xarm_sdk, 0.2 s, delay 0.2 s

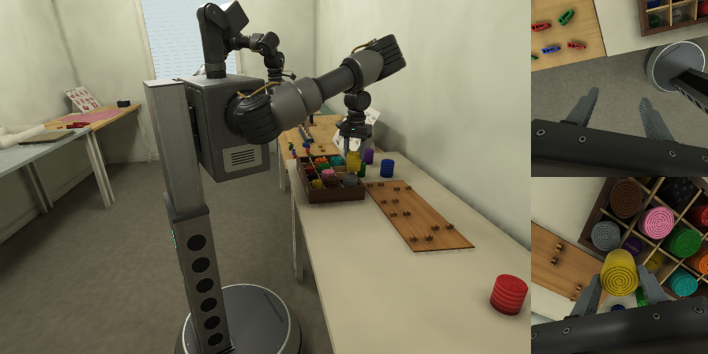R 535 -86 156, -1 0 -100, -37 93 0, 53. L 436 361 292, 0 0 -100, -75 -66 0, 62. Base. Camera -226 -941 571, 37 84 -41, 90 -43 -7
right.set_servo_cartesian([535.1, -85.6, 155.5, -180.0, -0.4, -158.2])
right.set_gripper_position(408)
left.set_servo_cartesian([436.4, 360.9, 292.4, -179.9, -0.2, -48.5])
left.set_gripper_position(477)
base.move(0.0, 0.0, 0.0)

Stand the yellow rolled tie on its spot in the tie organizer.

right.set_servo_cartesian([546.9, 1.0, 155.8, -180.0, -0.1, -158.1])
right.set_gripper_position(376)
left.set_servo_cartesian([436.1, 361.1, 292.3, -179.9, -0.2, -48.5])
base.move(-0.1, 0.0, 0.0)
